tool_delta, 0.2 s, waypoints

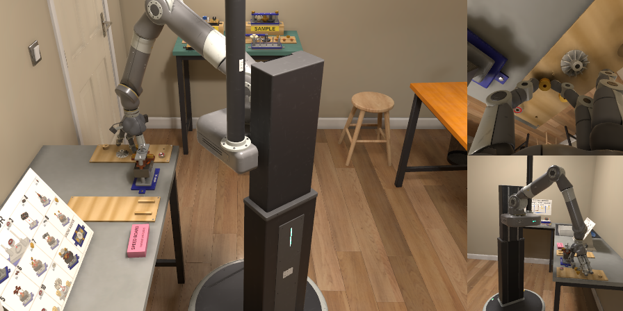R -407 1008 1615, -1 100 2, -63 -2 78, 20, tips 0 -23 176, 30 107 171, 0 20 178, -30 112 167. Base. Camera 1863, 0 54 84, 100 1 0

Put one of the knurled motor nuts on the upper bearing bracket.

R500496485500501497485t500505499i500502498m500492497r500492505 B500500500
